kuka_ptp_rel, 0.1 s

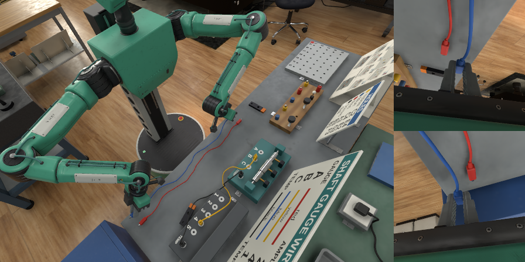R joints 102 68 -118 114 63 -95 -36, 509 -491 879, 4 -54 -84, 99 -7 9, 13. L joints 101 16 -115 104 91 -99 1, 512 119 879, 2 54 -84, -100 -7 -7, 13. Torso joints 581. Base. Camera 902 -407 1726, -45 34 -82, 73 67 -11

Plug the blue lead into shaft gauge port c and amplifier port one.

R: PTP_REL {A1 0.93, A2 0.54, A3 1.55, A4 0.33, A5 2.09, A6 0.37, A7 2.04}
R: GRIP(0.0)
L: PTP_REL {A1 0.96, A2 1.29, A3 1.55, A4 1.07, A5 0.13, A6 0.98, A7 3.01}
L: GRIP(0.0)
